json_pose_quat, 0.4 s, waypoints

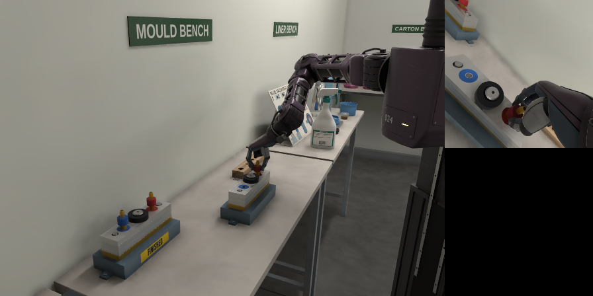R 367 -326 118, -1 -3 -100, 83 -56 0, 16, tips 12 25 104, 21 54 105, 4 53 105, -8 36 47, -18 35 43. Base. Camera 703 755 559, -19 -93 -32, -98 19 0
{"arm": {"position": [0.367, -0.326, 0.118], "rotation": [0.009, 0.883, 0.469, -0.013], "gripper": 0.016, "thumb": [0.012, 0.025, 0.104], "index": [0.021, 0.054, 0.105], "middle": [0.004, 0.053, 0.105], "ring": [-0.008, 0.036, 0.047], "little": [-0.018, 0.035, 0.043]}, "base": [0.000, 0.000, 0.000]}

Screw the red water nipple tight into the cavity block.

{"arm": {"position": [0.367, -0.325, 0.117], "rotation": [0.008, 0.929, 0.371, -0.017], "gripper": 0.002, "thumb": [0.017, 0.052, 0.092], "index": [0.018, 0.040, 0.099], "middle": [0.004, 0.040, 0.099], "ring": [-0.008, 0.037, 0.047], "little": [-0.018, 0.035, 0.042]}}
